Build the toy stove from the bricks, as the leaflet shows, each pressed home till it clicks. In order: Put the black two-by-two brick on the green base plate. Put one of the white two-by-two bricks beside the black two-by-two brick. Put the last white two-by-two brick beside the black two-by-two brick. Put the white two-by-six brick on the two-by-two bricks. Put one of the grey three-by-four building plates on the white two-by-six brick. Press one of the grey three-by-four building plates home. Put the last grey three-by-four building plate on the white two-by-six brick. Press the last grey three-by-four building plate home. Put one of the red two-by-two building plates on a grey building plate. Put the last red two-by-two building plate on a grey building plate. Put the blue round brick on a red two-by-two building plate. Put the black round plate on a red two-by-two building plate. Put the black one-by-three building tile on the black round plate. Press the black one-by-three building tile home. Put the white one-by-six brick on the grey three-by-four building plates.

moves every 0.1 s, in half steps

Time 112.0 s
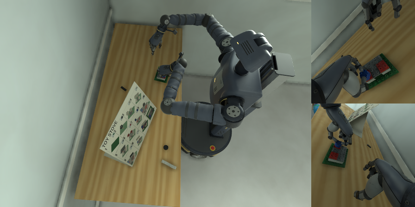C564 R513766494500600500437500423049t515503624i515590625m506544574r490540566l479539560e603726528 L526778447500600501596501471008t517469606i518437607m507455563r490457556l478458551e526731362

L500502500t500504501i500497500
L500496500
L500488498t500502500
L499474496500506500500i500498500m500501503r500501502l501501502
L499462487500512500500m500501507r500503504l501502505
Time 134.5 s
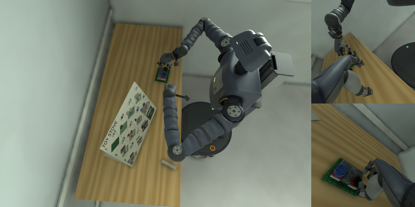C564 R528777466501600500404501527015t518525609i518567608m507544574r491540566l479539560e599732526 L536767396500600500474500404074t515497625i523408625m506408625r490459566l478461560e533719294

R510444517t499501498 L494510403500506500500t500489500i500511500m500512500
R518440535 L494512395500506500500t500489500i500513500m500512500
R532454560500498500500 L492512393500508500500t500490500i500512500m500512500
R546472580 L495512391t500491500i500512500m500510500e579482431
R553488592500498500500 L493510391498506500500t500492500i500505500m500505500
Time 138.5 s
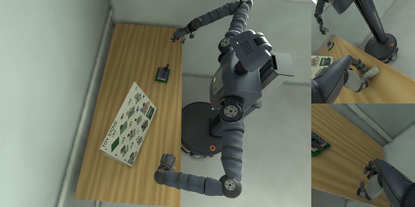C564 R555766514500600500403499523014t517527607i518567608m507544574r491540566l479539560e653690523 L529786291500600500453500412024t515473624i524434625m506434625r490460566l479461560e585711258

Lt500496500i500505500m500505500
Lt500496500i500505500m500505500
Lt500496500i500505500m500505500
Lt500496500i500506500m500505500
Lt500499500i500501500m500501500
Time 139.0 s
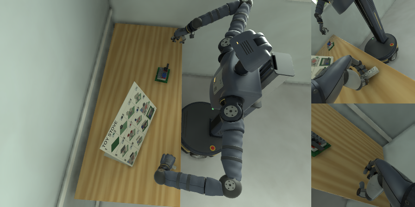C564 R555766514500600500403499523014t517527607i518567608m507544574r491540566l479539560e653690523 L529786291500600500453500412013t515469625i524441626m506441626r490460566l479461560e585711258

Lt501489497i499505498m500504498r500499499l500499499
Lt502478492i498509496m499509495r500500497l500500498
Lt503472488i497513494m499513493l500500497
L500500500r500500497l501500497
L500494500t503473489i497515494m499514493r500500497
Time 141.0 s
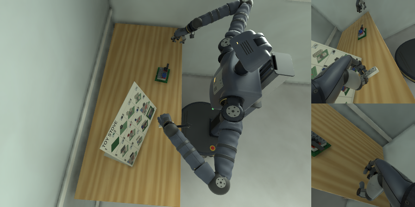C564 R555766514500600500403500523014t517527607i518567608m507544574r491540566l479539560e653691523 L525767351500600500522500402010t515466624i523441625m506441625r490458556l478459551e572713262

L494498606500470500500
L494498606500468500500
L494498606502468500500
L494500606501468502500
L494500606500470502500e403518597
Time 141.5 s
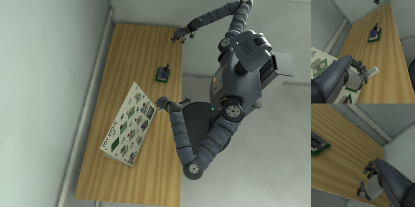C564 R555766514500600500403499523014t517527607i518567608m507544574r491540566l479539560e653690523 L524766380500600500548500412010t515466624i523441625m506441625r490458556l478459551e546720279

L494500606500470500500e410516611
L494500606500468500500e419514616
L494500606500468500500
L494502604500470500500
L496502604502470500500
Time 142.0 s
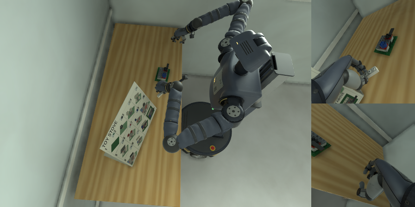C564 R555766514500600500403500523014t517527607i518567608m507544574r491540566l479539560e653691523 L522765408500600500571500429010t515466624i523441625m506441625r490458556l478459551e526724311

L496504606501470502500
L494504606500470502500e480498635
L494506604500470500500e492494630
L494508604500470500500e503496627
L495512602500470500500
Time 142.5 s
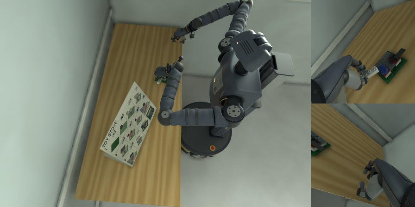C564 R555766514500600500403500523014t517527607i518567608m507544574r491540566l479539560e653690523 L520766437500600500588500452010t515466624i523441625m506441625r490458556l478459551e522726346

L495514594500470502500
L496520581501470502500
L497528559502474500500
L497536536500482500500
L498536516500490500500
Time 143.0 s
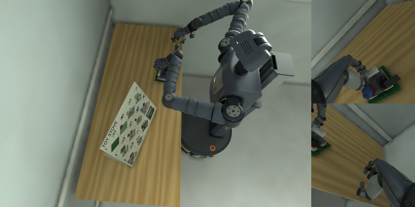C564 R555766514500600500403500523014t517527607i518567608m507544574r491540566l479539560e653691523 L519772456500600499597500475010t515466624i523441625m506441625r490458556l478459551e529728370

L499530506
L500518500
hold
hold
hold
L500504500500502500500
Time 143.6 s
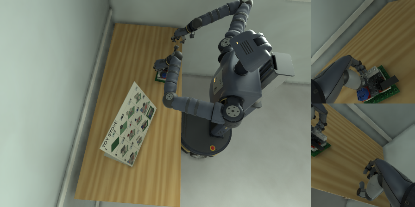C564 R555766514500600500403499523014t517527607i518567608m507544574r491540566l479539560e653691523 L519776457500600500597500476010t515466624i523441625m506441625r490458556l478459551e530731371

L500508500
L500510500500502500500
L500510500e498494500
L500508500
hold
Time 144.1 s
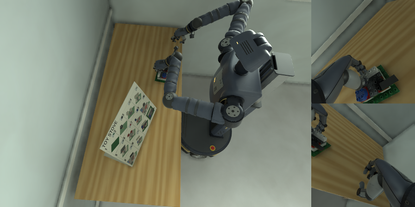C564 R555766514500600500403499523014t517527607i518567608m507544574r491540566l479539560e653690523 L519777457500600500597500475010t515466624i523441625m506442625r490458556l478459551e529730371

hold
L500510500
L500516500t501474490i498514495m499514493r500499499
L500520500
L500526498
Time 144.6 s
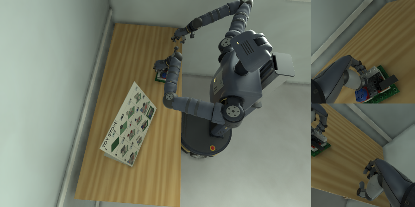C564 R555766514499600500403499523014t517527607i518567608m507544574r491540566l479539560e653690523 L519778457500600500597500475010t514466624i523442625m505442625r490457556l478459551e530731371

L500530498
L500528498
L500530498t504473488m501513494
L500534498
hold
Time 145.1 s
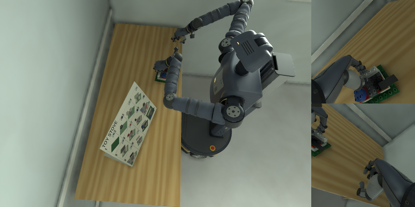C564 R555765514499600501403499523014t517527607i518567608m507544574r491540566l479539560e653690523 L519779457499600501597501475009t515467624i523442625m507442624r490457556l478459551e530732371

L500532500
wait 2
L500524500t501486496i499507498m499506498
L500518500t500499500i500500501m500501500
L500512500t500501500i500499500m500499500
R498504501 L502506500t500502500i500497500m500498500
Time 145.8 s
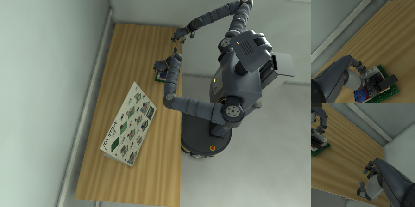C564 R555766514500600500403499523014t517527607i518567608m507544574r491540566l479539560e653691523 L519779457500600500597500475012t515469624i523441626m508441624r490457556l478459551e530732371

L502502499t500503500i500496499m500496500
L500500498t500508500i500490499m500490500r500501502l500501501
L500494500t500518501i500483500m500481501r500503503l500502505
L500486500t500517501i500482501m499482501r500502506l500501504
L500474500t500511500r500501504
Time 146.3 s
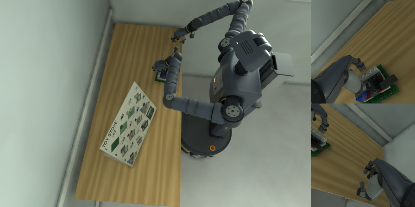C564 R555766514500600500403499523014t517527607i518567608m507544574r491540566l479539560e653691523 L519777457500600500597500475047t515485624i523423626m507423625r490460559l478460555e530731371

L501462496i500495500l501500502
L507450489r500500502e487458495
L513440481l500500502e481436487
L522440462r500500502l500500502e476428471
L533446442r500500502e477430461
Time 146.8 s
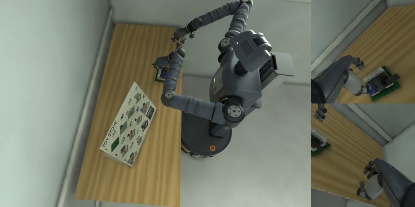C564 R555766514500600500403500523014t517527607i518567608m507544574r491540566l479539560e653691523 L521765454500600500597500475055t515489624i523418626m507419625r490460563l478460557e526719367

L540456432r500500502l500500502e479430453
L541464428r500500502e482446450
L541470430e489466456
L537476435l501501501e491464456
L532482446e496454468
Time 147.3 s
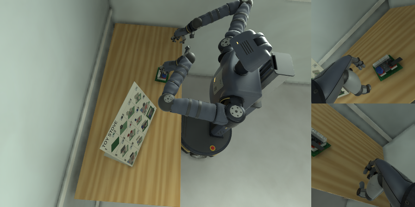C564 R555766514500600500403500523014t517527607i518567608m507544574r491540566l479539560e653691523 L532753434500600500597500475055t514489624i523418626m507419625r490460566l478461560e521706355

L525486459e500452477
L514494477e500470485
Le501488496
hold
hold
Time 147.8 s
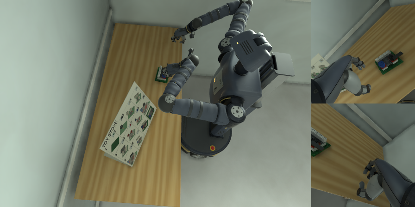C564 R555766514500600500403500523014t517527607i518567608m507544574r491540566l479539560e653690523 L536751429500600500597500475055t514489624i523418626m507419625r490460566l479461560e521700352

hold
hold
hold
hold
hold
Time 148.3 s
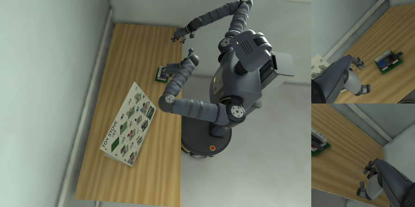C564 R555766514500600500403500523014t517527607i518567608m507544574r491540566l479539560e653690523 L536751429500600500597500475055t514489624i523418626m507419625r490460566l479461560e521700352

hold
hold
hold
hold
hold
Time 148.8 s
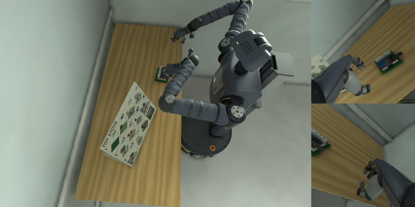C564 R555766514500600500403500523014t517527607i518567608m507544574r491540566l479539560e653690523 L536751429500600500597500475055t514489624i523418626m507419625r490460566l479461560e521700352

done
